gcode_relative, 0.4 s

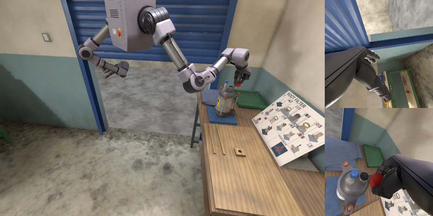R 539 -433 1150, 0 0 -100, 100 9 0, 37, tips 15 21 124, 23 72 125, 5 73 125, -12 43 56, -28 40 51. L -86 464 1054, -83 26 -49, -21 -96 -16, 96, tips 15 12 123, 26 -105 124, 5 -106 125, -16 -106 122, -40 -102 103. Base. Camera -399 -910 1543, 48 69 -54, 83 -56 1

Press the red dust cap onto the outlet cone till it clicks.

T1 G91 G1 X6.9 Y4.8 Z-6.2 A-0.4 B-0.2 C1.3 S21.9
